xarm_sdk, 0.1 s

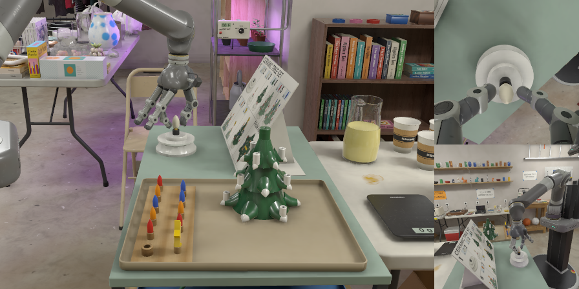R 618 183 98, -6 0 -100, -95 -31 5, 30, tips 0 -28 176, 30 119 162, 0 26 178, -30 117 164. Base. Camera 193 -1164 555, 36 86 -36, 92 -38 2
arm.set_servo_cartesian([617.8, 182.6, 98.3, 176.9, 0.8, -71.9])
arm.set_gripper_position(170)
arm.move_thumb(0.0, -28.1, 176.0)
arm.move_index(30.3, 119.0, 161.9)
arm.move_middle(0.0, 25.7, 178.0)
arm.move_ring(-30.3, 116.8, 163.9)
base.move(0.0, 0.0, 0.0)

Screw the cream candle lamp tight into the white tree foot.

arm.set_servo_cartesian([616.6, 183.5, 99.2, 177.2, 0.2, -68.2])
arm.set_gripper_position(172)
arm.move_thumb(0.0, -28.4, 175.9)
arm.move_index(30.3, 124.2, 157.1)
arm.move_middle(0.0, 25.5, 178.0)
arm.move_ring(-30.3, 121.8, 159.3)
base.move(0.1, 0.0, 0.0)
